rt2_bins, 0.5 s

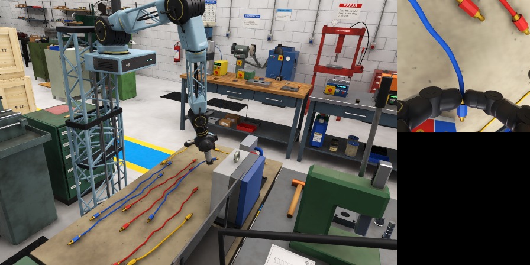R 607 -2 76, 18 33 -93, -42 88 23, 0, tips 0 -14 158, 30 95 176, 0 9 161, -30 95 176. Base. Camera 925 -1160 746, -29 87 -40, 94 34 5

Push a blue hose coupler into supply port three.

0 149 163 127 137 137 56 255 128 128 128 128 128 128 128 128 128 128 128 128 128 128 128
